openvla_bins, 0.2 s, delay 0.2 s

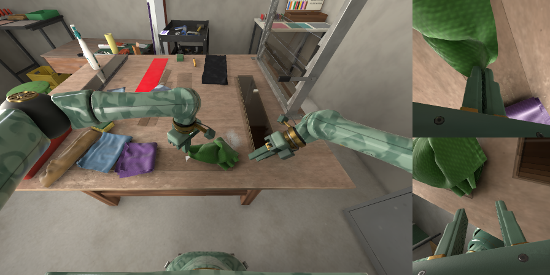R 178 70 504, -65 50 58, 74 22 63, 38. L -76 41 528, -9 63 77, -61 58 -54, 2. Base. Head 0 50. Camera 498, 0 -64 -77

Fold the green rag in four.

127 126 126 138 124 113 80 113 128 124 130 108 114 0 128 128 128 128 128
